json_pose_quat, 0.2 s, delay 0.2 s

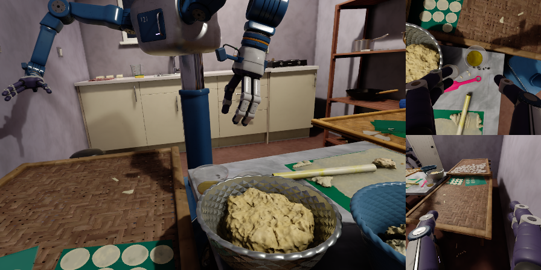R 598 -317 248, 50 79 -37, 84 -54 -3, 126, tips 0 -75 146, 12 74 147, -12 74 147. L 499 567 205, 20 -26 -95, -63 -77 7, 75, tips 0 47 146, 12 -45 147, -12 -45 147. Camera 989 829 321, -78 -56 -29, -57 82 -6
{"right": {"position": [0.598, -0.317, 0.248], "rotation": [0.279, -0.732, -0.387, -0.487], "gripper": 0.126, "thumb": [0.000, -0.075, 0.146], "index": [0.012, 0.074, 0.147], "middle": [-0.012, 0.074, 0.147]}, "left": {"position": [0.499, 0.567, 0.205], "rotation": [0.089, 0.931, -0.327, 0.139], "gripper": 0.075, "thumb": [0.000, 0.047, 0.146], "index": [0.012, -0.045, 0.147], "middle": [-0.012, -0.045, 0.147]}}

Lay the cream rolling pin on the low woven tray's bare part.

{"left": {"position": [0.442, 0.640, 0.167], "rotation": [0.003, 0.930, -0.365, 0.029], "gripper": 0.076, "thumb": [0.000, 0.048, 0.146], "index": [0.012, -0.046, 0.147], "middle": [-0.012, -0.046, 0.147]}}
